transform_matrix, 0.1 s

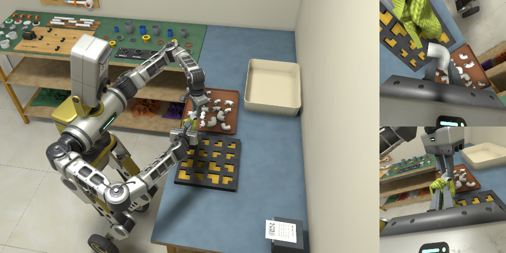R 386 196 220, -25 93 -27, 97 26 0, 6. L 376 304 197, 1 -3 -100, -82 56 -2, 26. Base. Camera 855 -704 1292, -31 61 -73, 90 44 -2
right matrix: -0.069 0.967 -0.247 0.386 0.263 0.257 0.930 0.196 0.962 -0.001 -0.272 0.220; gripper: 0.006
left matrix: -0.565 -0.825 0.006 0.376 -0.825 0.565 -0.033 0.304 0.024 -0.023 -0.999 0.197; gripper: 0.026
base: 0.000 0.000 0.000

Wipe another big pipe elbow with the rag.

right matrix: -0.016 0.964 -0.265 0.384 0.063 0.265 0.962 0.205 0.998 -0.001 -0.065 0.194; gripper: 0.004
left matrix: -0.536 -0.844 0.004 0.351 -0.844 0.536 -0.020 0.354 0.015 -0.014 -1.000 0.177; gripper: 0.000
